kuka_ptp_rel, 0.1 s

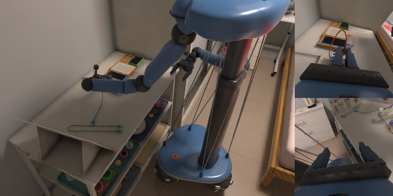R joints 2 -35 125 66 -89 91, 234 -17 112, 6 91 -41, 100 -6 0, 92. L joints 34 27 65 67 -108 84, 558 303 135, 23 -90 -38, -97 -25 1, 15. Torso joints 673. Base. Camera -438 1085 1054, 48 -57 -67, -77 -64 -1

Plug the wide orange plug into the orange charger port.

L: PTP_REL {A1 -0.24, A2 0.58, A3 -1.94, A4 0.18, A5 0.07, A6 -1.39}
L: GRIP(0.0)
